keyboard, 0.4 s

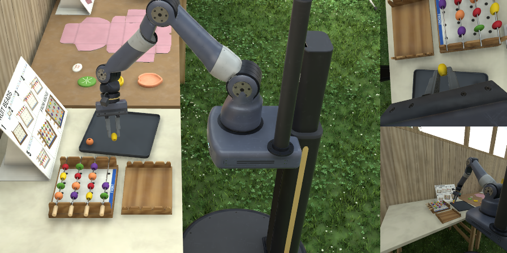R -249 1271 1641, 7 92 -40, -98 0 -19, 20. Base. Camera 1376, 1 60 80, 100 -2 0

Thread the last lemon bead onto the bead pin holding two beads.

> a12 f32 s19 k15 e7 l2 x20
